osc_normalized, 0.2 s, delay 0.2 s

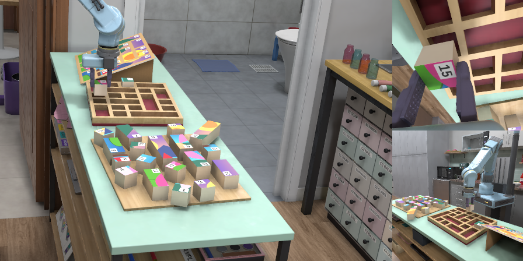R 517 275 90, 0 0 -100, 98 18 0, 38. Base. Camera 678 -1659 763, 6 92 -39, 99 -3 10

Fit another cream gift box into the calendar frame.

[0.003, 0.002, -0.018, 0.000, 0.000, 0.000, 0.09, 0.000, 0.000, 0.000]
